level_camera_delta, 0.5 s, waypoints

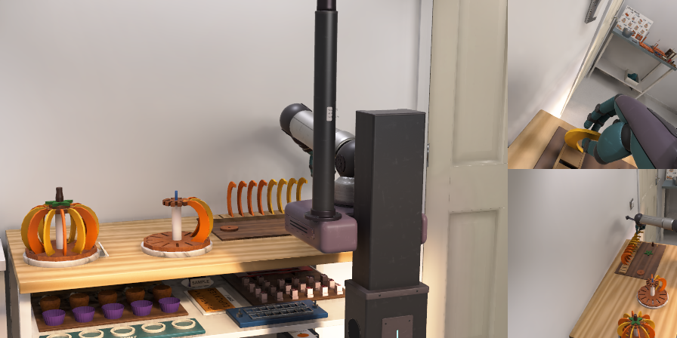R 231 509 2832, -6 98 18, 95 0 32, 14, tips 15 32 124, 24 61 126, 6 61 125, -10 40 66, -21 39 59. Base. Camera 637, 0 17 99, 100 0 0

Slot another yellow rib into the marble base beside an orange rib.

R500500500500499500486t500505500i500490500m500492500r500500500l499500499 B499500500
